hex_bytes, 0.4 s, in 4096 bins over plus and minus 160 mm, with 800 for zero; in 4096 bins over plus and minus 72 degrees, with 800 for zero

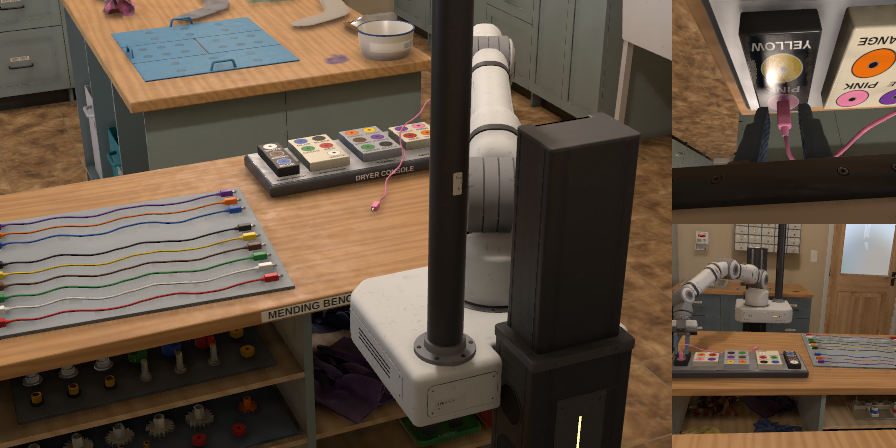R 238 857 2339, -24 82 52, -91 0 -42, 26. Base. Camera 937, -1 44 90, 100 2 0

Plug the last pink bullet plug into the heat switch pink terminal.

8018067C6800800800C30800800800
